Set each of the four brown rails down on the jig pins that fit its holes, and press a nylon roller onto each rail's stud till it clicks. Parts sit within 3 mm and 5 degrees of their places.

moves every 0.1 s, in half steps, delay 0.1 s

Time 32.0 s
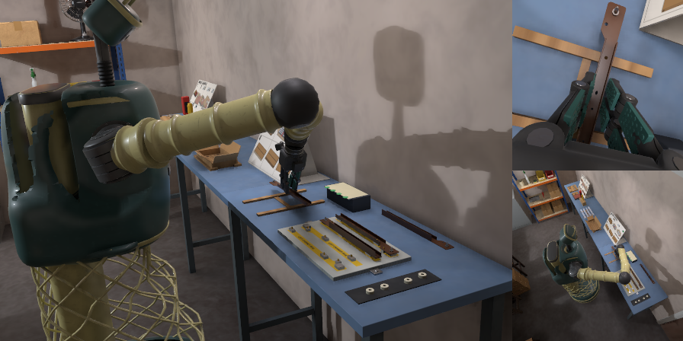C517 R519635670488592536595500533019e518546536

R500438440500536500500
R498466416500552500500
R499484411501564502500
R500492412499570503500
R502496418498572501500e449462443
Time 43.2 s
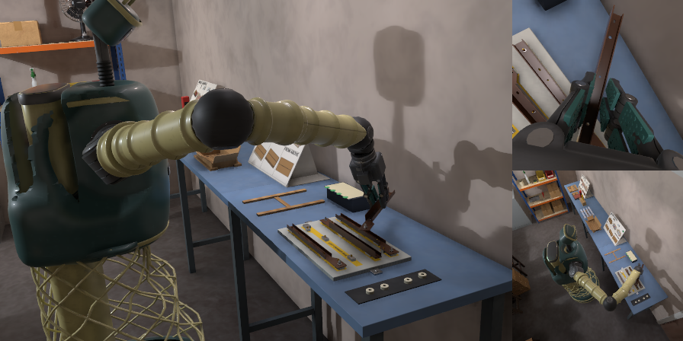C517 R577628585536590523575487436019e481543483

R471496483502568503500e491478501
R470496482502570503500
R471500479503574505500
R468500478504578502500
R463498477504580502500
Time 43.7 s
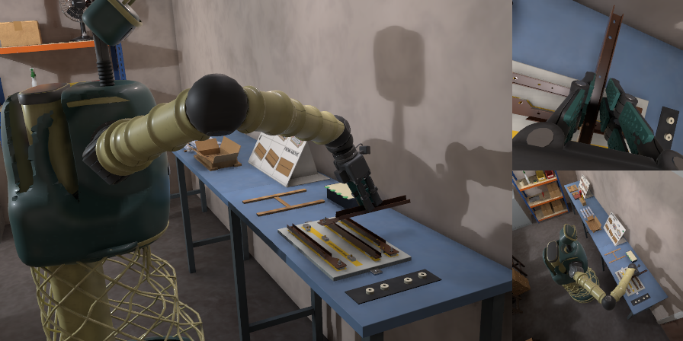C517 R569627580542591502523491403019e480537485

R460498474504580502500
R459498472503580501500e509486516
R454500476503580501500
R451498475504580499500
R446498474504580499500
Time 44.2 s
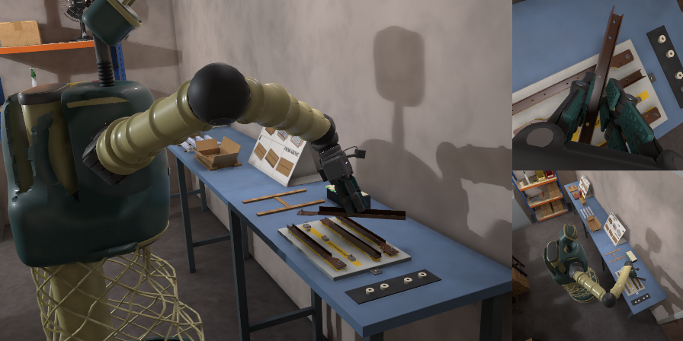C517 R556627572533591475444497417019e481533488

R440498473503578501500
R444500478502570499500
R451504492500558500500
R465522502500544500500
R485546506501530502500e529516521
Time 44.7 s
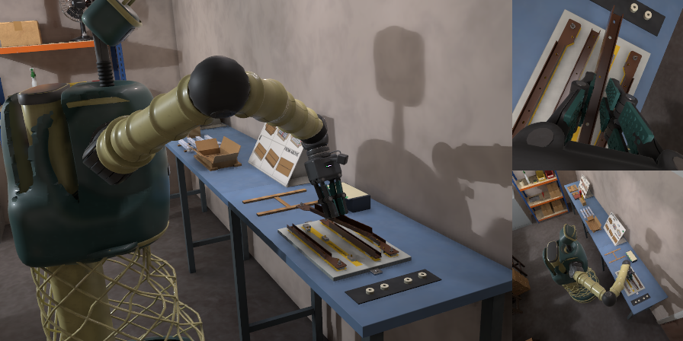C517 R544629568518591463410500456019e483530491

R496558505501516502500e530526516
R499556503
R498538501
R498514501500500500500
hold
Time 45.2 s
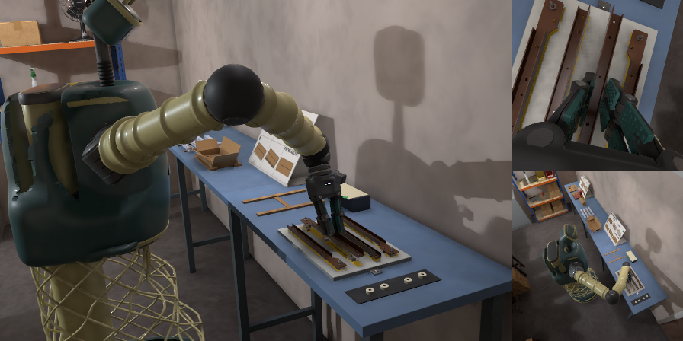C517 R543641569515591462407499463019e488535493

hold
R498500501503502501500
R497506499504504502500
R499510498504504502500
R500510500
R500510500
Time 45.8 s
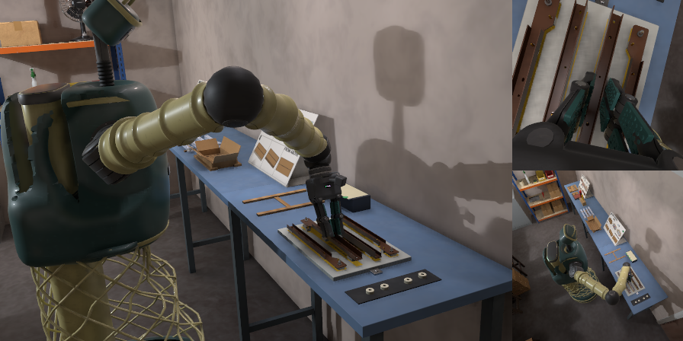C517 R543643569513592464406499465019e488536492

R500510500
R498508501
R498508501
hold
R500498500
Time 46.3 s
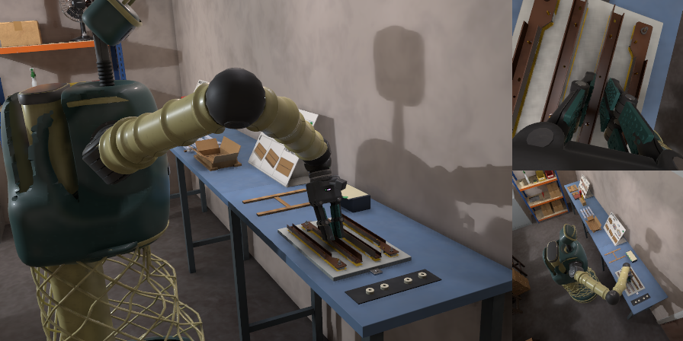C517 R543644569513592463407499464019e488537493

hold
hold
hold
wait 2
R498494501
R498488501
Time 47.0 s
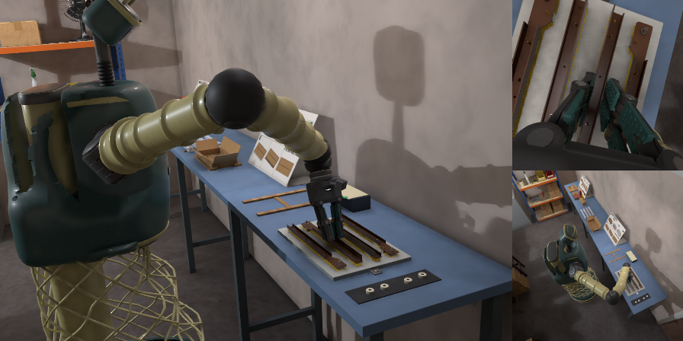C517 R543644569513592464407499465019e488537493

R498486501
R498488501
R501492502
hold
hold
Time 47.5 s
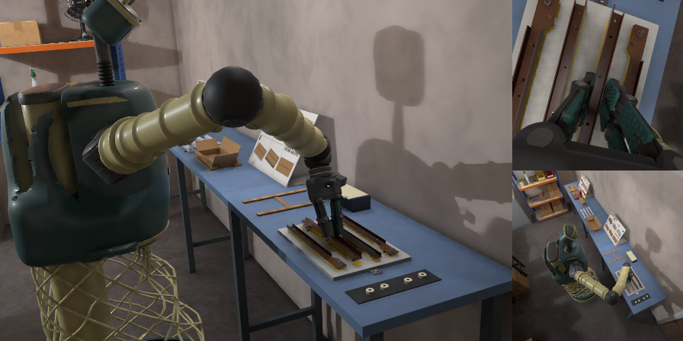C517 R543642569513592464406499465019e487536492

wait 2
R498502501499498498500
R498506501
R500508500
R500508500
R498510501
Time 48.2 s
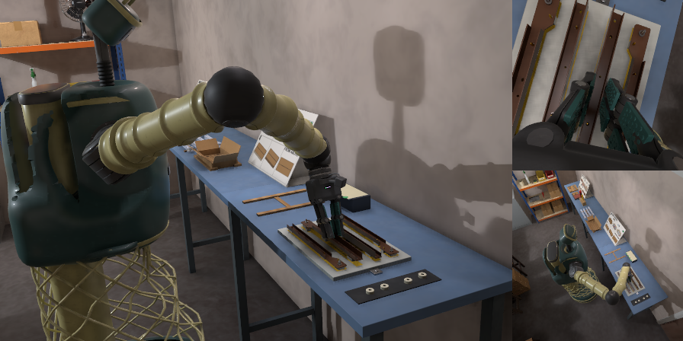C517 R543643569513592463407499464019e488536493

R498510501
R501508502
R500498500
hold
hold
